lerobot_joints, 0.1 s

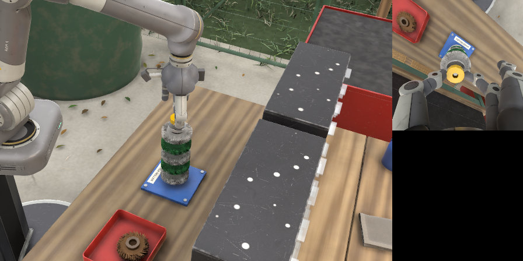R joints 18 10 17 98 -28 86 -123, 551 -24 268, 0 1 -100, -13 99 1, 35, tips 0 -36 175, 30 97 176, 0 23 176, -30 95 176. Torso joints 625. Camera 562 -985 1012, 4 77 -64, 100 1 7
{"j1.pos": 17.6, "j2.pos": 10.3, "j3.pos": 16.6, "j4.pos": 97.6, "j5.pos": -27.8, "j6.pos": 86.3, "j7.pos": -123.0, "grip.pos": 23, "thumb_x.pos": 0.0, "thumb_y.pos": -35.5, "thumb_z.pos": 174.9, "index_x.pos": 30.3, "index_y.pos": 97.3, "index_z.pos": 175.7, "middle_x.pos": 0.0, "middle_y.pos": 22.9, "middle_z.pos": 175.8, "ring_x.pos": -30.3, "ring_y.pos": 94.6, "ring_z.pos": 176.2, "t1.pos": 624.8}

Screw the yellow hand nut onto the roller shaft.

{"j1.pos": 15.2, "j2.pos": 10.5, "j3.pos": 14.1, "j4.pos": 97.3, "j5.pos": -27.9, "j6.pos": 86.2, "j7.pos": -98.5, "grip.pos": 13, "thumb_x.pos": 0.0, "thumb_y.pos": -11.5, "thumb_z.pos": 167.7, "index_x.pos": 30.3, "index_y.pos": 96.9, "index_z.pos": 175.8, "middle_x.pos": 0.0, "middle_y.pos": -12.1, "middle_z.pos": 159.8, "ring_x.pos": -30.3, "ring_y.pos": 94.4, "ring_z.pos": 176.3, "t1.pos": 624.7}
